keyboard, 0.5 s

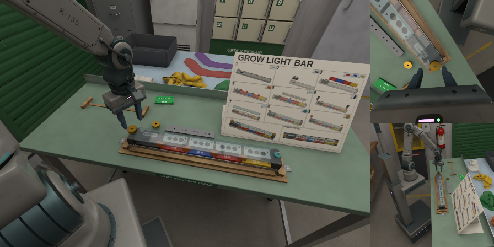R -170 400 414, -1 100 0, -69 0 -72, 48. Base. Camera 509, 1 71 71, 100 -1 0

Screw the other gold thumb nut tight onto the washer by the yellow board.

> d10 w13 q42
